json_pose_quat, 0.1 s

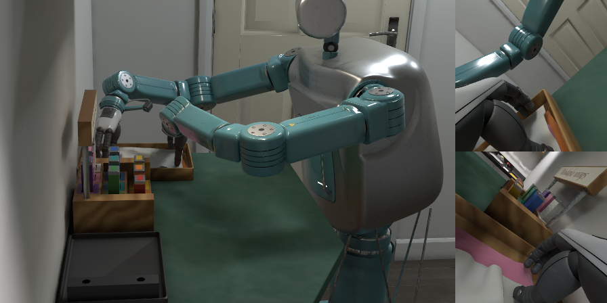R 693 -109 829, 12 23 -97, 43 87 25, 32, tips 15 23 125, 21 70 125, 4 70 125. L 510 -123 835, -3 -33 -94, 11 94 -34, 62, tips 15 -8 125, 21 -85 125, 4 -85 125. Base. Camera 883 1522 1416, -28 -90 -32, -96 29 4
{"right": {"position": [0.693, -0.109, 0.829], "rotation": [0.030, 0.227, 0.965, 0.125], "gripper": 0.032, "thumb": [0.015, 0.023, 0.125], "index": [0.021, 0.070, 0.125], "middle": [0.004, 0.070, 0.125]}, "left": {"position": [0.510, -0.123, 0.835], "rotation": [0.007, -0.058, -0.984, 0.171], "gripper": 0.062, "thumb": [0.015, -0.008, 0.125], "index": [0.021, -0.085, 0.125], "middle": [0.004, -0.085, 0.125]}, "base": [0.000, 0.000, 0.000]}

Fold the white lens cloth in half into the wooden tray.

{"right": {"position": [0.699, -0.109, 0.828], "index": [0.021, 0.071, 0.125], "middle": [0.004, 0.071, 0.125]}, "left": {"position": [0.515, -0.129, 0.835], "rotation": [0.007, -0.057, -0.984, 0.171], "thumb": [0.015, -0.009, 0.125]}}
